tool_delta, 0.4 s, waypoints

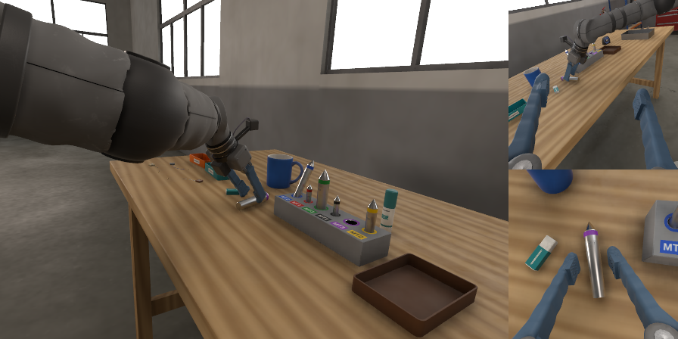R 5 250 740, 41 78 46, 75 0 -67, 42. L -446 84 725, 95 13 -30, -33 37 -87, 124. Camera 286, 1 25 97, 100 -5 0

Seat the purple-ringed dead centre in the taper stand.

R495501517500500500500 L500500500
